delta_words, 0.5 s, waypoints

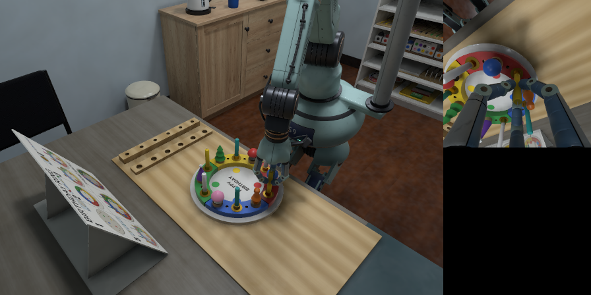R 137 638 647, 0 100 0, -29 0 -96, 8, tips 0 -11 146, 10 6 146, -11 6 146. Base. Camera 744, 0 63 78, 100 0 0

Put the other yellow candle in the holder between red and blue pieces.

R left 1 down 12 close 8t500508497i490495495m510494495
